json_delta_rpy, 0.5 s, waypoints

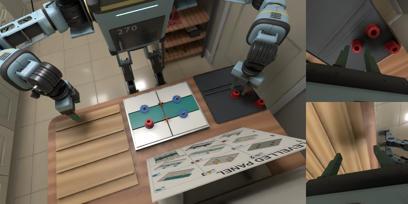R 400 -346 106, 1 1 -100, -100 0 -1, 81. L 507 330 56, 1 -1 -100, 85 53 1, 39. Base. Camera 811 -108 701, -50 9 -86, 30 95 -7

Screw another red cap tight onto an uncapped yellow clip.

{"right": {"position": {"x": -0.1, "y": -0.1, "z": -0.2}}, "left": {"position": {"x": 0.6, "y": -0.3, "z": -28.9}, "rotation": {"roll": 0.0, "pitch": 0.1, "yaw": 0.9}}, "base": {"forward": -0.1, "left": -0.1, "turn_left": 0.0}}
